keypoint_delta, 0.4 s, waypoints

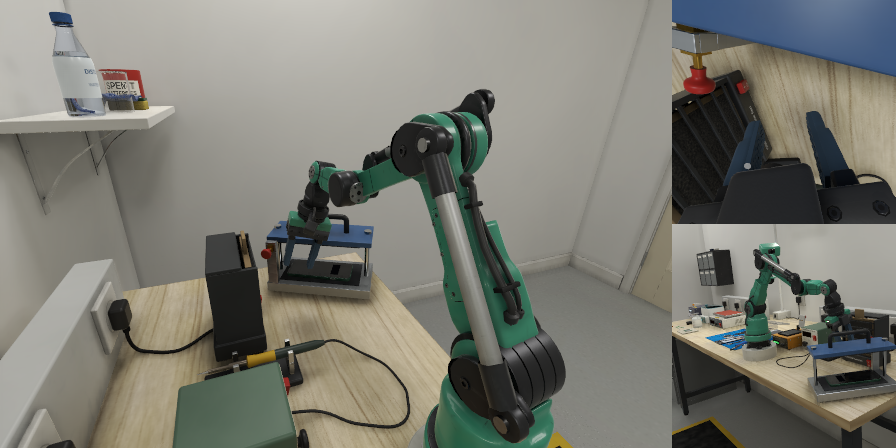R -72 308 563, -28 96 1, 94 27 22, 36. Camera 1184, 0 38 92, 100 0 0

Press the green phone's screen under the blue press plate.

R473482523454465537445491497
